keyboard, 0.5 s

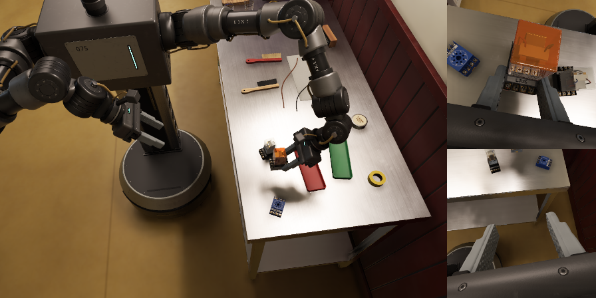R -203 712 486, 67 74 -1, 17 -17 -97, 62. L 165 910 505, -62 78 -7, -8 2 100, 39. Camera 1866, -3 85 52, 100 4 0

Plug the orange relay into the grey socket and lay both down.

R> r1 L> d14 f63 w13 i1 e1 x38
